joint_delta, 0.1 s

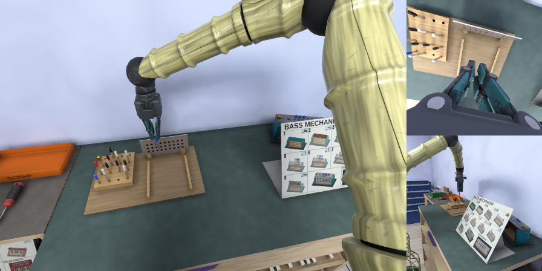R joints 124 9 56 96 -55 -64 65, 706 122 229, 0 -1 -100, 5 -100 1, 9. Torso joints 686. Base. Head -5 41. Camera 135 -8 693, 75 -7 -65, -9 -100 0

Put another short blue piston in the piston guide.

R507544483515492495481499
